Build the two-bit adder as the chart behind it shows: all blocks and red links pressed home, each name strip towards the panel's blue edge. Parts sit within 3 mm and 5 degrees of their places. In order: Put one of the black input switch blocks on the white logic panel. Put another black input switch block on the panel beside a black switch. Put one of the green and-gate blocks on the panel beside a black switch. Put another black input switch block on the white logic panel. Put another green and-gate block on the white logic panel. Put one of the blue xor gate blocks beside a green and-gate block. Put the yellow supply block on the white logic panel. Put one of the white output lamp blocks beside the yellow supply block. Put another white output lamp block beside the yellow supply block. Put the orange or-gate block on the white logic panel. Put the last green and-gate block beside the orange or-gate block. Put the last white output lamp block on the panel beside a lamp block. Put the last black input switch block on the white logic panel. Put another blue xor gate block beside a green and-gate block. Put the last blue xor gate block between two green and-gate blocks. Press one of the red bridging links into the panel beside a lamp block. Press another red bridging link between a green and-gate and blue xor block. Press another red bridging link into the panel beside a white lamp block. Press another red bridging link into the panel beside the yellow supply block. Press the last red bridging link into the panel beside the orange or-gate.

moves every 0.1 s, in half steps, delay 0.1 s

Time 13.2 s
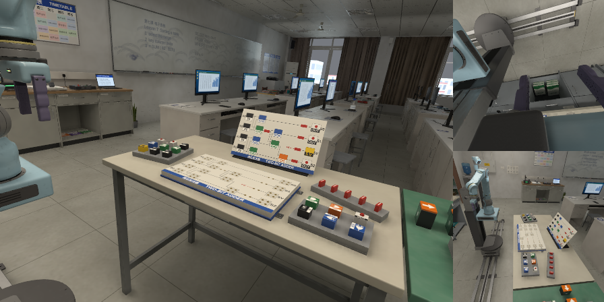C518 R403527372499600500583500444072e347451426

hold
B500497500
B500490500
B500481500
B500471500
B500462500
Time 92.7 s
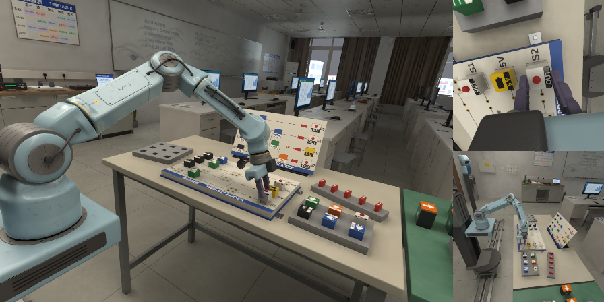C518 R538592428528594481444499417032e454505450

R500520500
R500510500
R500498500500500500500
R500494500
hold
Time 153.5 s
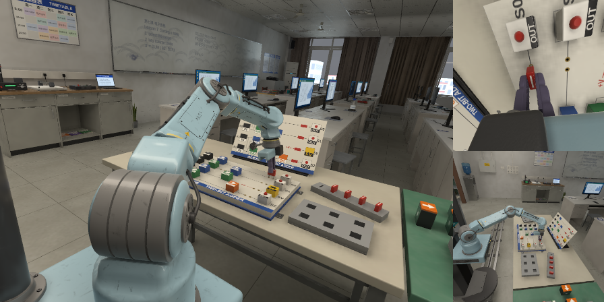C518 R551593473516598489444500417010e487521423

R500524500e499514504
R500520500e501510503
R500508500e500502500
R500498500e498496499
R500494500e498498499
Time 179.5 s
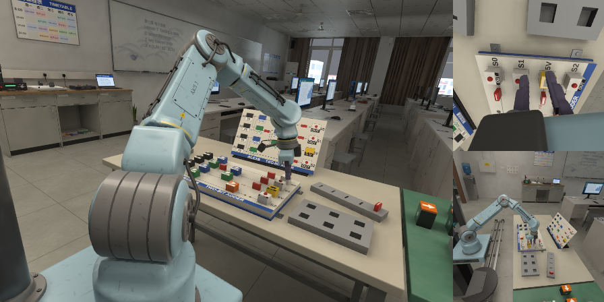C518 R563581440519598495476500403025e492493409

R595500479500462500500e584504481
R597500479500464500500e586506476
R598498478500464500500e587510472
R596500477500462500500e586514469
R597500479500462500500e587520467
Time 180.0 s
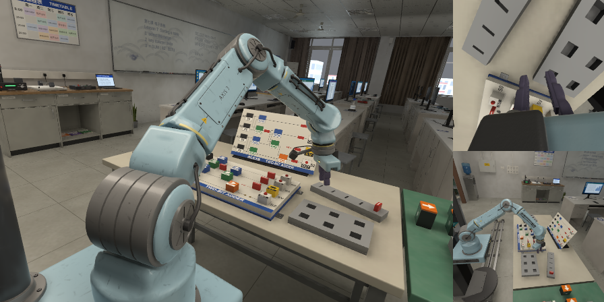C518 R589581434519598502511500401025e515495402

R597500479500462500500e587528466
R595502479503462499500
R596504477503462499500
R589512479500464500500
R579522484500466500500
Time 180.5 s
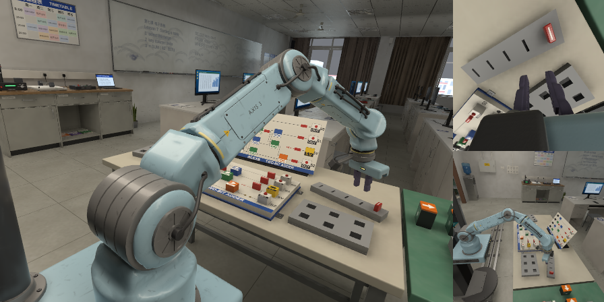C518 R616581428516598509546500411025e539506391

R554528488500472500500
R527528494501482498500
R508518501501492498500
hold
hold
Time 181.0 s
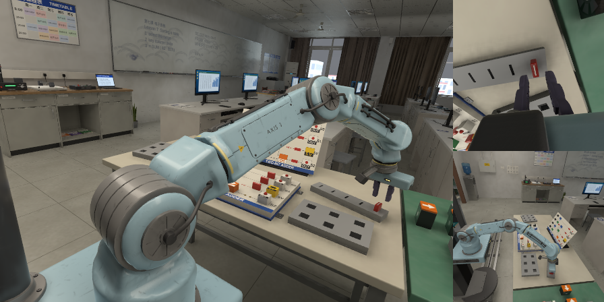C518 R626588426515598511562500421025e547514387

R500498500500500500500
hold
hold
R502520501
R504536501
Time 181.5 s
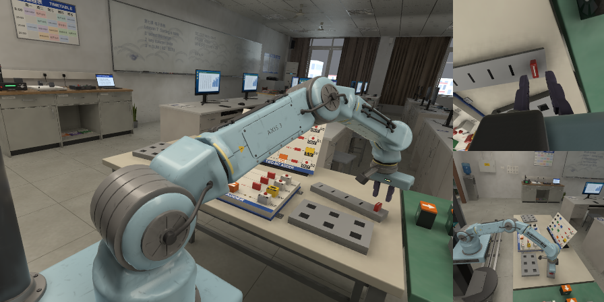C518 R626589425515598511562500421025e547514387

R502540501
R501530498500500500474
R503518497
R506508496
hold
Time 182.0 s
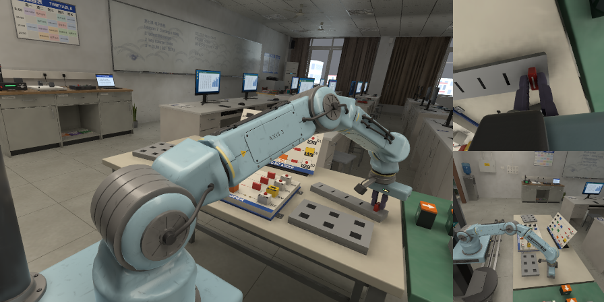C518 R627596425515598511562500421011e549518388

hold
hold
R498476499
R494450500500502500500
R470430501500508500500
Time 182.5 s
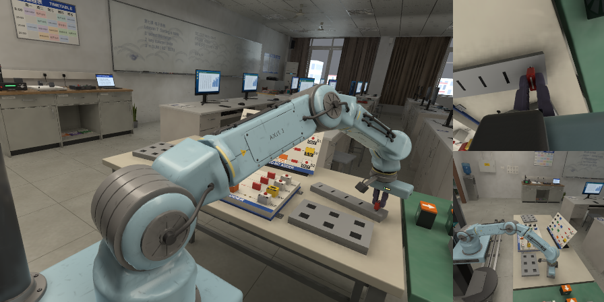C518 R626590425515598511561500421010e548515387

R444430505500516500500
R416446506500526500500
R399472507499534502500e407426533
R392490509499536502500e402440535
R392498509500536500500e405452534
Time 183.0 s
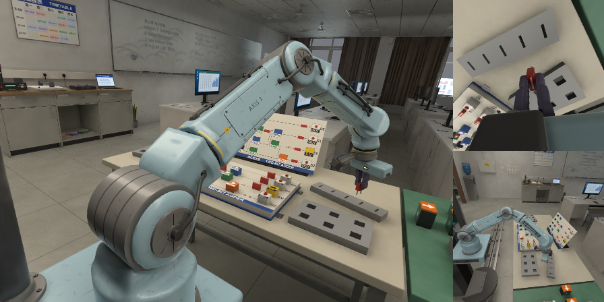C518 R604579427517598508539500408010e527494394

R390500508500536500500
R387500509499538502500
R390500508499538502500
R390502508499538502500
R390502508500536500500
